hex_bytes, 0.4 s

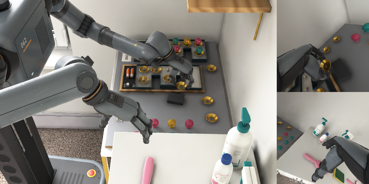R -54 687 540, -1 100 -1, 99 1 -15, 96, tips 17 -13 122, 29 106 123, 6 107 125, -18 107 121. L 155 986 1000, 3 100 0, -98 2 19, 27, tips 17 -16 124, 26 -75 125, 6 -44 73, -13 -40 65. Camera 1850, -2 72 70, 100 3 0

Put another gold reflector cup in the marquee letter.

7FD7FF8008008008010008008008008008008008008008008008008003FF9A97FD7DA810ACBBDE800800800800800800800800800800800800
